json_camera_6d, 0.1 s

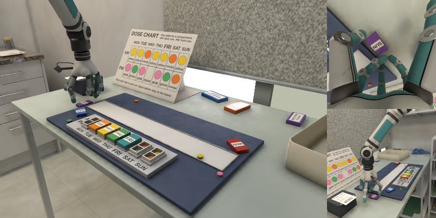R -310 -57 1004, 2 91 41, 67 -31 67, 63, tips 0 -66 147, 112 -37 130, 15 21 147, -16 22 147, 7 2 133. Base. Camera 383, -1 -92 -40
{"arm": {"position": [-0.310, -0.057, 1.004], "rotation": [-0.744, -0.262, 0.615, 0.668, -0.314, 0.675], "gripper": 0.063, "thumb": [0.000, -0.066, 0.147], "index": [0.112, -0.037, 0.130], "middle": [0.015, 0.021, 0.147], "ring": [-0.016, 0.022, 0.147], "little": [0.007, 0.002, 0.133]}, "base": [0.000, 0.000, 0.000]}

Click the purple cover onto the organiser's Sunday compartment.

{"arm": {"position": [-0.311, -0.044, 1.009], "rotation": [-0.744, -0.261, 0.615, 0.668, -0.314, 0.675], "gripper": 0.063, "thumb": [0.000, -0.066, 0.147], "index": [0.111, -0.036, 0.129], "middle": [0.015, 0.021, 0.147], "ring": [-0.016, 0.022, 0.147], "little": [0.007, 0.002, 0.133]}, "base": [0.000, 0.000, 0.000]}
